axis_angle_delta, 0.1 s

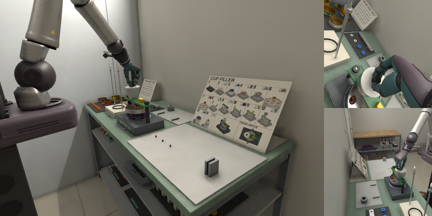R 525 135 240, 2 0 -100, 95 31 2, 14, tips 15 30 124, 24 58 125, 6 61 125, -10 43 56, -22 42 51. Base. Camera -37 -737 382, 64 71 -28, 73 -68 -5

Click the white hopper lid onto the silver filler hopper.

position: 0.0 0.1 0.6; gripper: 1.6; thumb: 0.0 -0.2 0.0; index: 0.0 0.3 0.0; middle: 0.0 0.2 0.0; ring: 0.0 -0.1 0.0; little: 0.0 0.0 0.0
base: 0.0 0.0 0.0
